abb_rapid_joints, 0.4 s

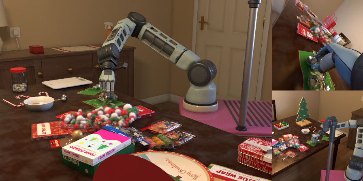R joints 22 58 83 114 -37 26 -31, 682 351 29, -3 19 -98, -15 97 19, 17, tips 12 24 104, 18 53 105, 4 54 105, -9 36 47, -18 36 43. Camera 441 1573 387, 10 -96 -26, -99 -11 1
MoveAbsJ [22.0,57.5,82.5,113.6,-37.5,26.3,-31.5], vmax, fine, tool0;
g_MoveTo 16.9;
Set_thumb [12.1,24.1,104.0];
Set_index [18.3,53.4,104.9];
Set_middle [4.4,53.9,104.7];
Set_ring [-8.7,35.9,47.1];
Set_little [-18.4,35.5,42.7];

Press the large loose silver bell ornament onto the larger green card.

MoveAbsJ [21.8,57.7,81.9,114.0,-37.8,25.7,-31.6], vmax, fine, tool0;
g_MoveTo 2.3;
Set_thumb [13.6,53.8,90.0];
Set_index [18.1,39.8,100.1];
Set_middle [4.2,39.2,97.7];
Set_ring [-9.0,35.3,47.0];
Set_little [-18.1,35.5,42.6];
